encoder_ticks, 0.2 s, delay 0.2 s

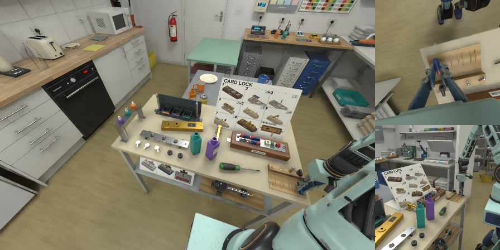R joints 39 34 1 117 -1 29 -38, 366 -265 28, 0 0 -100, 0 100 0, 13. Torso joints 405. Base. Camera -4 159 681, 65 20 -73, 30 -95 0
2493,2438,2059,3378,2036,2380,1621,13,405,0,0,2048

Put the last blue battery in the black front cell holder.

2493,2433,2059,3379,2036,2383,1621,0,405,0,0,2048
